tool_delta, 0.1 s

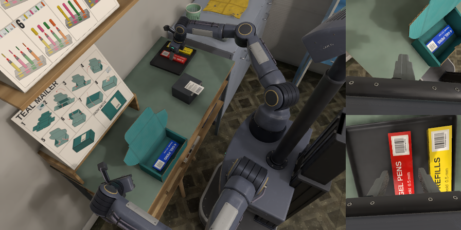R -34 1043 1130, -22 97 13, 50 0 87, 60. L -223 938 347, 3 81 59, 96 -19 21, 0. Base. Camera 1928, -3 83 56, 100 4 0

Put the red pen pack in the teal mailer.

R497500512500500500500 L500500500500500500501 B500500500
